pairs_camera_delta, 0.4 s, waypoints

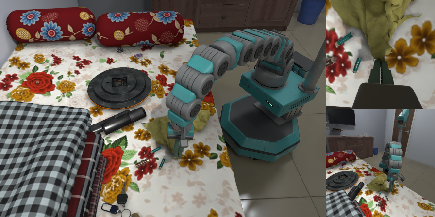R 52 157 880, -3 74 67, 100 6 -3, 2. Camera 771, -1 -71 -70

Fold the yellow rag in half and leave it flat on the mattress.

position x=+12 y=-85 z=-23 rotation rx=+0.3 ry=-1.3 rz=-1.5 grip=-2
